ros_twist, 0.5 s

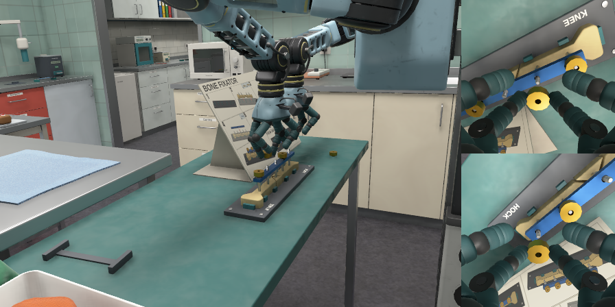R 317 -125 972, 0 0 -100, 66 75 0, 37, tips 19 -26 111, 19 26 111, -19 17 133, -19 -17 133. L 315 21 970, 1 0 -100, 45 89 1, 36, tips 19 26 110, 19 -26 110, -19 -18 133, -19 18 133. Base. Camera -36 846 1239, 47 -84 -29, -88 -48 -5

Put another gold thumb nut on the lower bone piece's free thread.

right_twist: {linear: {x: 0.002, y: -0.002, z: -0.040}, angular: {x: 0.00, y: 0.00, z: 0.00}}
right_gripper: {position: 0.037}
right_thumb: {thumb_x: 0.000, thumb_y: 0.000, thumb_z: 0.000}
right_index: {index_x: 0.000, index_y: 0.000, index_z: 0.000}
right_middle: {middle_x: 0.000, middle_y: 0.000, middle_z: 0.000}
right_ring: {ring_x: 0.000, ring_y: 0.000, ring_z: 0.000}
left_twist: {linear: {x: 0.001, y: 0.001, z: -0.038}, angular: {x: 0.00, y: 0.00, z: 0.00}}
left_gripper: {position: 0.036}
left_thumb: {thumb_x: 0.000, thumb_y: 0.000, thumb_z: 0.000}
left_index: {index_x: 0.000, index_y: 0.000, index_z: 0.000}
left_middle: {middle_x: 0.000, middle_y: 0.000, middle_z: 0.000}
left_ring: {ring_x: 0.000, ring_y: 0.000, ring_z: 0.000}
cmd_vel: {linear: {x: 0.000, y: 0.000}, angular: {z: 0.000}}
